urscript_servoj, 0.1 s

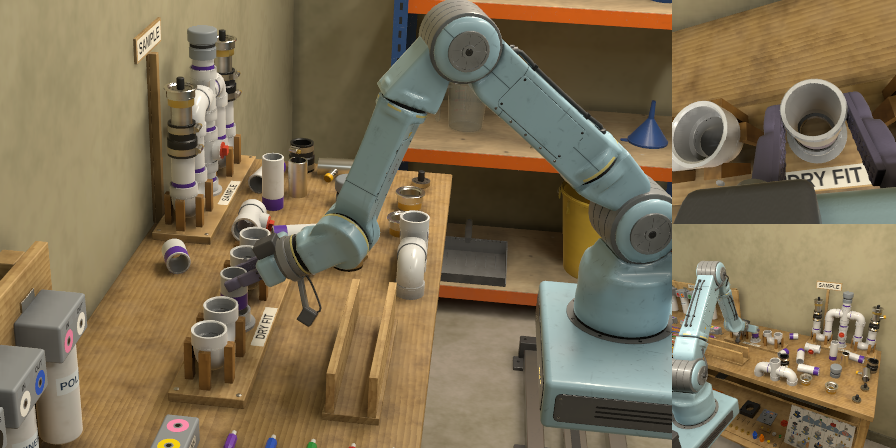R joints -17 41 -1 118 33 -47 6, 655 125 99, 87 0 -50, -1 -100 -2, 40. Torso joints 445. Base. Camera 320 1596 903, 11 -90 -42, -99 -14 3
servoj([-0.2991, 0.7224, -0.0216, 2.0639, 0.5825, -0.8208, 0.1057])
rq_move(113)
set_torso([0.445])
set_base([0.000, 0.000, 0.0000])

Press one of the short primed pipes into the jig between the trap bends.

servoj([-0.2790, 0.7332, -0.0022, 2.0660, 0.5624, -0.8386, 0.1407])
rq_move(163)
